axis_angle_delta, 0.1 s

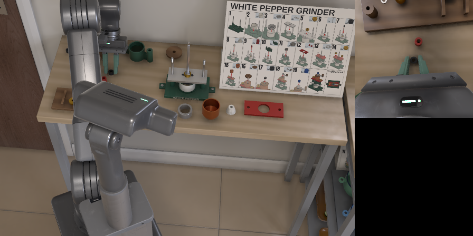R 568 -205 16, -37 21 -91, 49 87 0, 23. Base. Camera -630 86 1372, 54 -25 -80, -41 -91 1

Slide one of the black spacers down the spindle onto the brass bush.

position: 0.0 0.0 0.0; rotation: -0.58 -0.81 -0.14 0.1; gripper: 0.0
